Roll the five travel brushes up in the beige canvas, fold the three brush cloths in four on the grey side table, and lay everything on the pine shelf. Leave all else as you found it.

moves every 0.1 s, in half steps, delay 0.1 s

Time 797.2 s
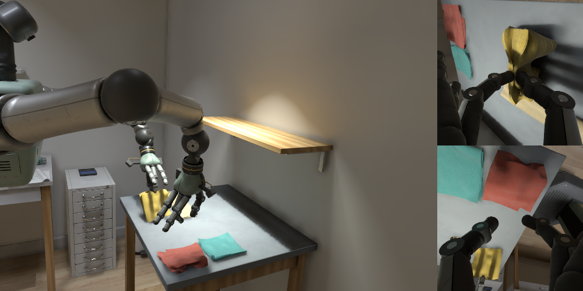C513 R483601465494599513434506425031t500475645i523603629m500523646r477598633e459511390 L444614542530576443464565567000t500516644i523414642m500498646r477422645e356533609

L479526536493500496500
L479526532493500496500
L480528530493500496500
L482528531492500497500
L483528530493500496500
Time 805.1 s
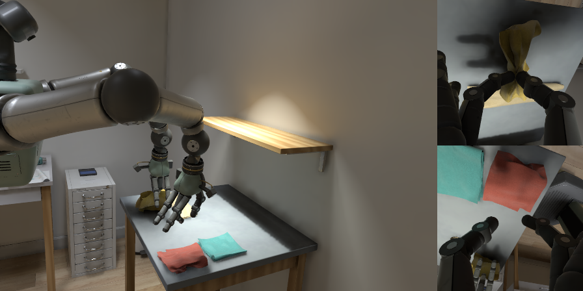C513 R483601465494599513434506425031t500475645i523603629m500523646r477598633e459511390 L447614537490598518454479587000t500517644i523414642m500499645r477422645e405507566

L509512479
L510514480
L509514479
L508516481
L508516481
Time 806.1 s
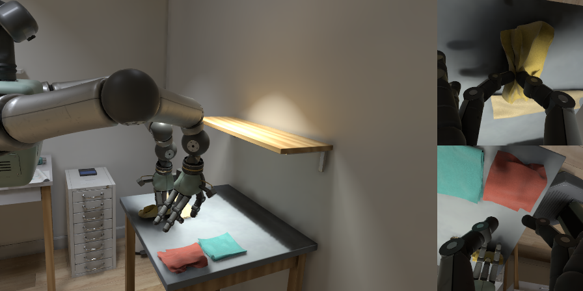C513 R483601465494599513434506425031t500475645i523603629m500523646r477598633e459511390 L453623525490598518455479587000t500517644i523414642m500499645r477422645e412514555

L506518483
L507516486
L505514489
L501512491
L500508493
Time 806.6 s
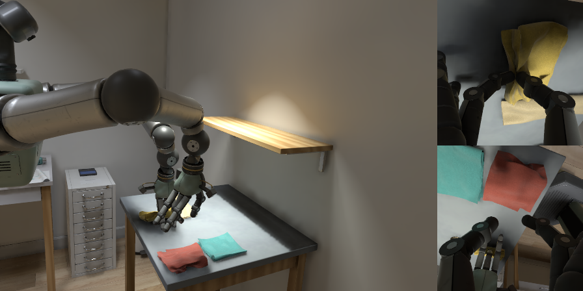C513 R483601465494599513434506425031t500475645i523603629m500523646r477598633e459511390 L455628521490598518454479587000t500517644i523414642m500499645r477422645e415518550

L499502497
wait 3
Li500499499m500533476
Lt500484493i500495497m500521486r500493497
Lt500500499i500492494m500495498r500485491
Lt500511501i500490493m500475501r500477485
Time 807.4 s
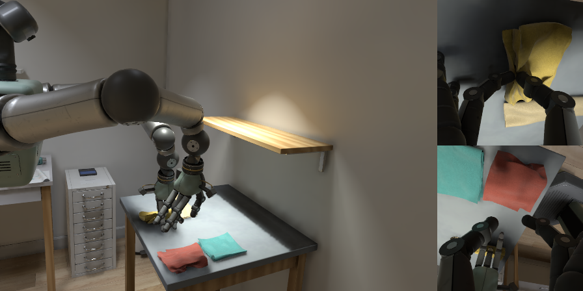C513 R483601465494599513434506425031t500475645i523603629m500523646r477598633e459511390 L455629520490598518454479587000t500517644i523413641m500499645r477421645e415519549

Lt500514501i500488490m500472502r500482488
Li500488490m500474502r500488491
Lt500508501m500488501r500495496
Lt500503500i500496496m500497500
Li500497497r500498498
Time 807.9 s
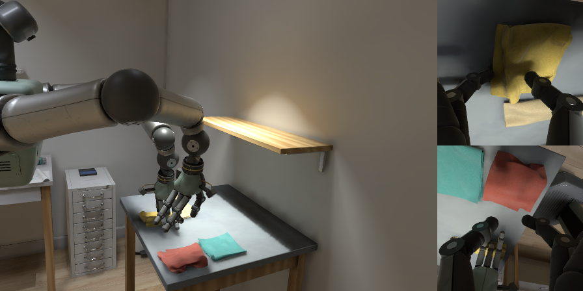C513 R483601465494599513434506425031t500475645i523603629m500523646r477598633e459511390 L455629520490598518454479587041t500529645i523399631m500471647r477399631e415519549

hold
hold
Lr500498498
Li500496496
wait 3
L502486494
L503470488
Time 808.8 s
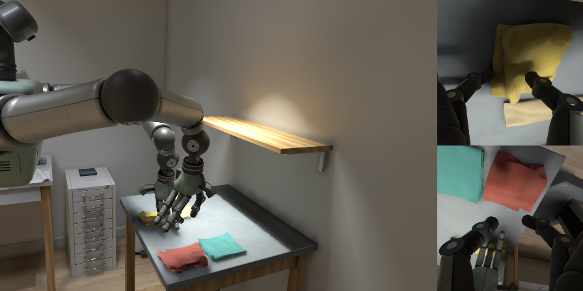C513 R483601465494599513434506425031t500475645i523603629m500523646r477598633e459511390 L455629520490598518454479587040t500530645i523400632m500472647r477400631e415519549

L503460488
L501456491
L495456504497504498500
L489460517492508497500
L481466528488514497500
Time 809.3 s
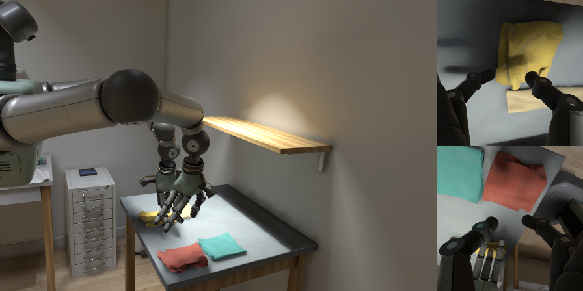C513 R483601465494599513434506425031t500475645i523603629m500523646r477598633e459511390 L456619518491598517455480587040t500530645i523400632m500472647r477400631e414513549

L479468536486518496500
L477470540484520495500e458472571
L474472543483522494500
L474476543486522493500
L475480541489520495500
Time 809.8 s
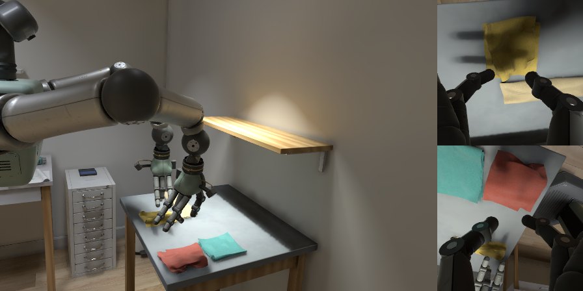C513 R483601465494599513434506425031t500475645i523603629m500523646r477598633e459511390 L451611527498600505470494595040t500530645i523400632m500472647r477400631e403505568

L478482541492518497500
L477484540494520498500
L477484540492520497500
L478484541493518496500
L476486544495518497500e459492533
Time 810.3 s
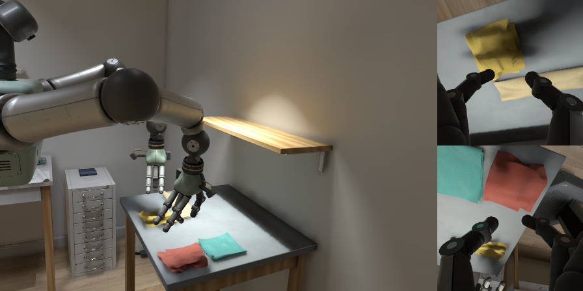C513 R483601465494599513434506425031t500475645i523603629m500523646r477598633e459511390 L446606538502600497489503599040t500530645i523400632m500472647r477400631e391503582

L475486546495520497500e457488529
L476486544495520497500
L475488546497520498500
L474490547497522498500
L475490546496522495500e456512534
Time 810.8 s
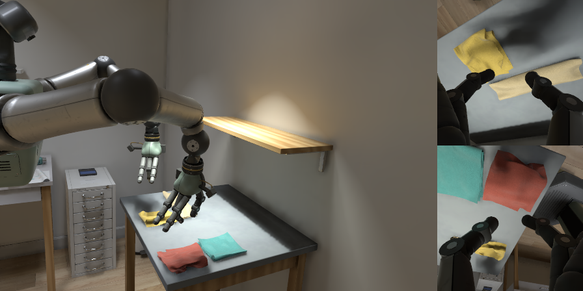C513 R483601465494599513434506425031t500475645i523603629m500523646r477598633e459511390 L440603550504600492508508599040t500530645i523400632m500472647r477400631e378500591

L474492547498522496500e455520535
L473494549499520497500e460516529
L477494547499520497500
L479494539499518497500e472514517
L482496531499514497500e475518517
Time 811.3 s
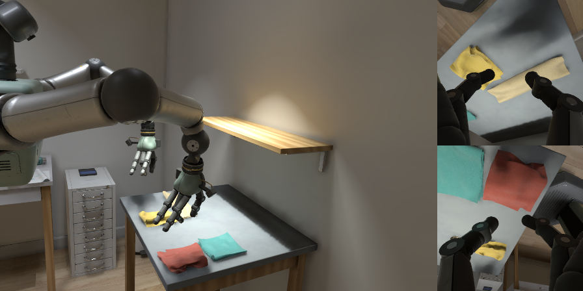C513 R483601465494599513434506425031t500475645i523603629m500523646r477598633e459511390 L434601563505599488528510596040t500530645i523400632m500472647r477400631e365503600

L487498523501510498500e485516512
L492500512
L496500502
hold
hold
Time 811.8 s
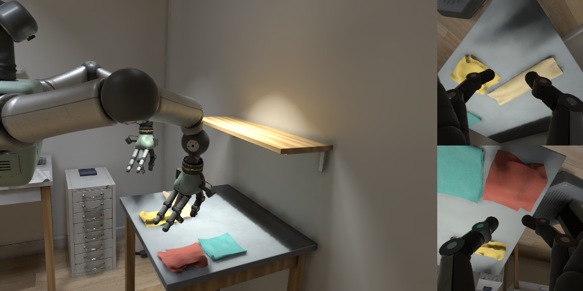C513 R483601465494599513434506425031t500475645i523603629m500523646r477598633e459511390 L431601568506599488536510593040t500530645i523400632m500472647r477400631e361506603

hold
R501498498500508500500t500498500m500502500 L498498503501504498500
R506500499500518500500 L498500506499506497500
R508500498500526500500 L497502508501510496500
R511502498498532499500 L497502512502512494500
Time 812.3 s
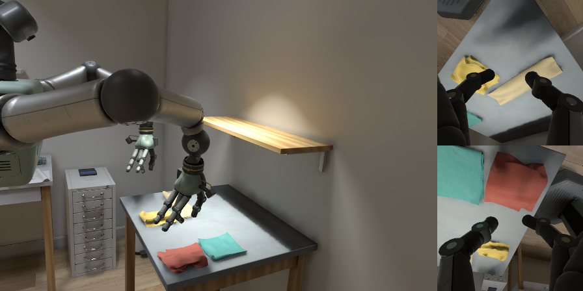C513 R484601465495599513430506429033t500474645i523603629m500524647r477598633e459512389 L431601569506599488538509592040t500530645i523400632m500472647r477400631e360506603

R513502499498534499500 L498502513502514494500
R512502500500534500500 L500504514502514494500
R513504499500534500500 L500504514502514494500
R513504499500534500500 L501504513503512495500e497512505
R513504499500532500500 L501504513502512497500e498518506
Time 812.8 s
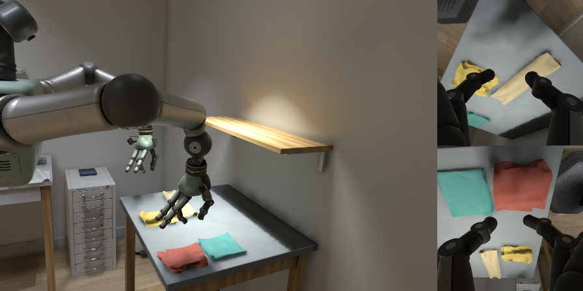C513 R488602465499599514411505455034t500473645i523603629m500525647r477598633e460514389 L431602573510599488550506587040t500530645i523400632m500472647r477400631e357508605

R514504500500532500500 L501504513502514497500e498518506
R513504502500532500500 L501504513503514495500
R512504500500532500500 L501504513503512495500
R513506499500532500500 L501504513502512497500
R514506500500530500500e506504513 L504506512502512497500
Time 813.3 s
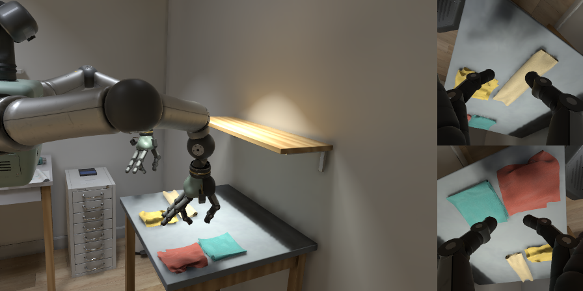C513 R492604465503599513401505484034t500473645i523603629m500525647r477598633e461516390 L432604577512599489560501580040t500530645i523400632m500472647r477400631e355511606

R513506502500530500500e504498512 L504506512502512497500
R513506502500530500500e506506513 L504506512502512497500
R513506502500530500500e506508513 L504506512504512498500
R511508502502528501500 L504506512504510498500
R511508502502528501500 L507506512504510498500
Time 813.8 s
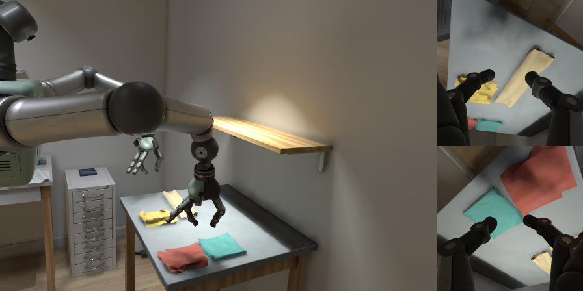C513 R496606466506599512401504513034t500473645i523603629m500525647r477598633e462517392 L434606580514598490569498572040t500530645i523400632m500472647r477400631e355512606

R513508502502530501500 L507508512504512498500e512514500
R515508503502532501500 L507508512504512498500e508516503
R514510504502532501500 L507508512504510498500e509514501
R512510503502530501500 L508508513504510498500
R513510502502530501500 L508510513506512499500
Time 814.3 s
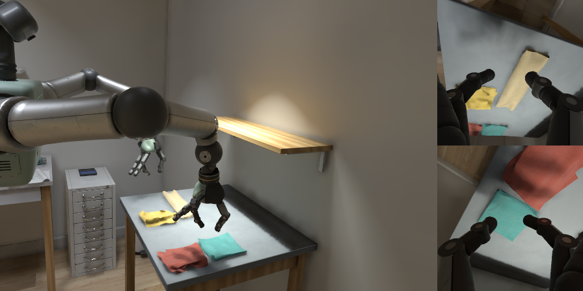C513 R500609467507599512409502541034t500473645i523603629m500525647r477598633e463519395 L436608584515599491576494565040t500530645i523400632m500472647r477400631e356515607

R513512502502532501500 L510510511506512499500
R512514503502534501500 L510510511504510498500
R514512504502532501500 L511512512505510496500
R514512504502532501500 L511512512507510497500
R514514504502532501500 L511510512506510499500
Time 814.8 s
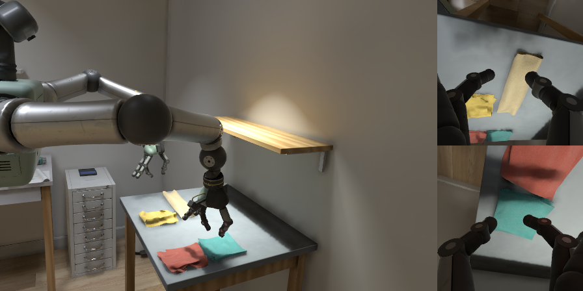C513 R504612468509599511423500564034t500473645i523603629m500525647r477598633e464523398 L439611587515599494582491557040t500530645i523400632m500472647r477400631e359516606

R515516503502534501500 L511510512506510499500
R512514503502532501500 L512512510506508499500
R509510504502526501500 L509510508504506498500
R506508502502520501500 L507506507504506498500
R504506501502514501500 L504504505504504498500
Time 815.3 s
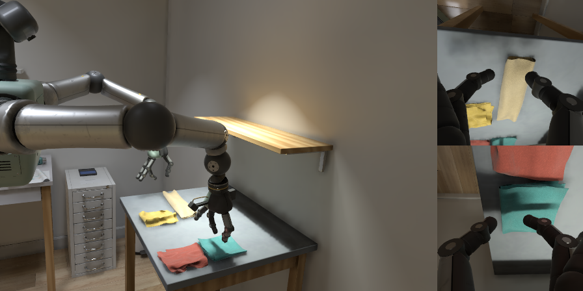C513 R509616469510599510447497585034t500473645i523603629m500525647r477598633e465526401 L443615591516599497586487549040t500530645i523400632m500472647r477400631e363517605

R501502498500508500500
hold
R498498499 L498498499
hold
hold
hold
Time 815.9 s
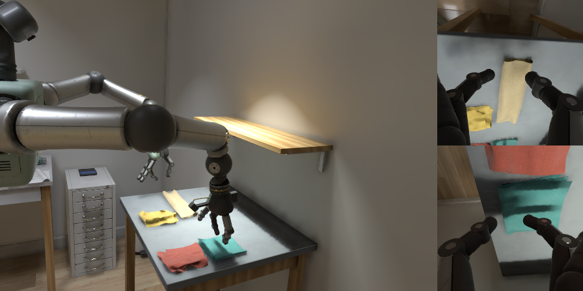C513 R510617470510599509454497589034t500473645i523603629m500525647r477598633e466527402 L444616592517598498587485547040t500530645i523400632m500472647r477400631e363517605

L499496497
hold
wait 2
Re501496506
L498500499
R498500499
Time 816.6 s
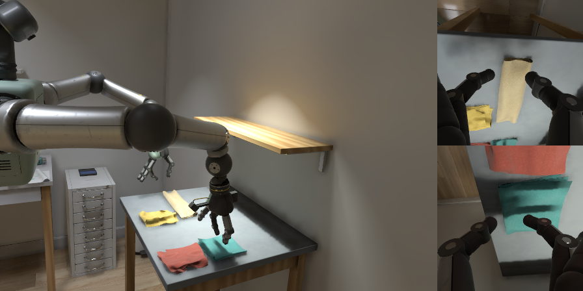C513 R510617470510599509454497589034t500473645i523603629m500525647r477598633e466527402 L444616592517598498587485547040t500530645i523400632m500472647r477400631e363516605

Re501494506 Le509494497
Re503488507 Le511488498
Re502488508 Le513486499
Re502490508 Le513488499
R497502498e502486508 L498500499e514486497
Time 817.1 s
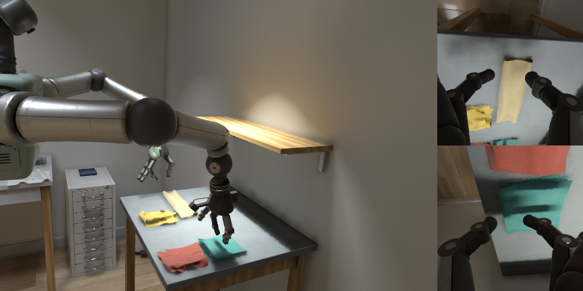C513 R510617470510599509454497589034t500473645i523603629m500525647r477598633e466524403 L444616592517598498587486547040t500530645i523400632m500472647r477400631e364514605

Re502484508 L498500499e514484497
Re502486508 Le514484497
Re502488508 Le514486497
Re502488508 L497500498500502500500e513488499
Re502484511 Le517484497
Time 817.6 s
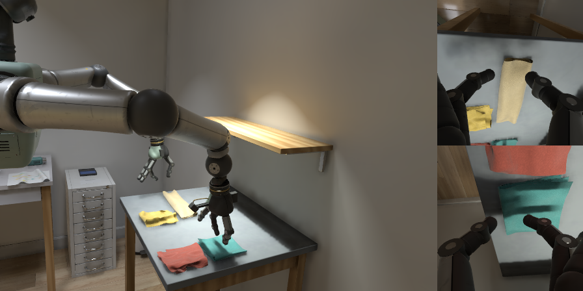C513 R510618470510599509454497589034t500473645i523603629m500525647r477598633e466520404 L444616592517599498587486547040t500530645i523400632m500472647r477400631e367509605

R496498499e502482511 Le517482497
Re501484513 L498498499e515484495
Re501486510 Le514486497
Re501486513 Le515486495
Re501486513 Le514486497
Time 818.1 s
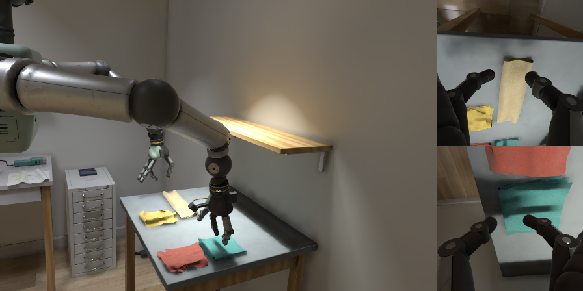C513 R510618470510599509454497589034t500473645i523603629m500525647r477598633e466515406 L444616592517598498587486546040t500530645i523400632m500472647r477400631e369505604

Re500486512 Le515486495
Re500488512 Le514490497
Re498488513 Le512490496
Re499488516 Le516488494
Re497486515 L498496499e517484492
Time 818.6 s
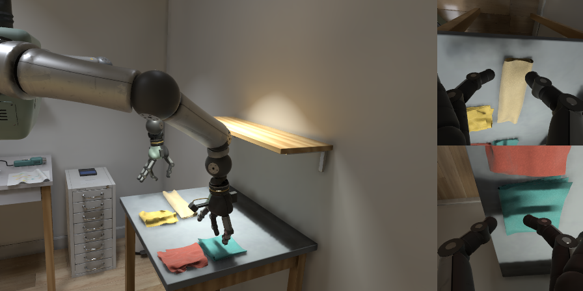C513 R510618470510599509454497589034t500473645i523603629m500525647r477598633e466511408 L444616591517598498587486546040t500530645i523400632m500472647r477400631e371501603

R497498498e497484515 Le515484491
R497498498e498488513 Le514490493
Re498492511 Le510494495
Re499496509 Le507498493
R498494499e499496509 L497496501e508498495
